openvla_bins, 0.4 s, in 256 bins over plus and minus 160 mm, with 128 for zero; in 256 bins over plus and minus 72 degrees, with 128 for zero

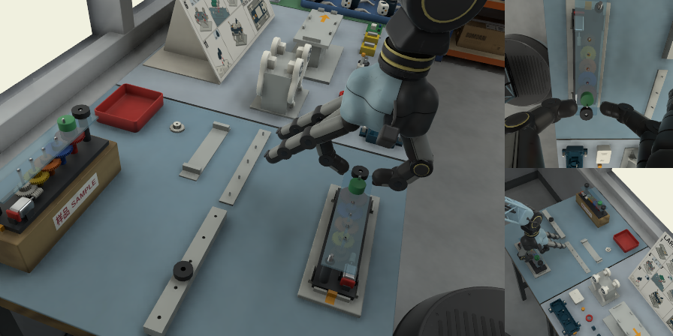R 155 11 631, -12 74 67, -94 -31 16, 33, tips 0 -29 158, 30 125 157, 0 27 161, -30 125 157. Camera 502, 8 -75 -66

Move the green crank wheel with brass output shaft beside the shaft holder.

127 141 139 128 128 128 56 128 128 128 128 128 128 128 128 128 128 128 128
